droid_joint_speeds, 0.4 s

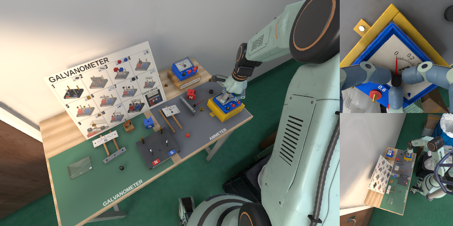R joints 11 30 103 2 40 35, 477 -98 71, 0 0 -100, 67 -74 -1, 16, tips 0 -16 132, 14 8 132, -14 7 132. Torso joints 291. Base. Camera 40 205 677, 53 -3 -85, -7 -100 0

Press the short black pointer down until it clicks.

[0.00, -0.06, -0.01, 0.00, 0.07, 0.00, 0.93, 0.000, 0.005, -0.003, -0.007, -0.003, -0.004, 0.007, -0.003, -0.004, 0.000, 0.000, 0.000, 0.000]
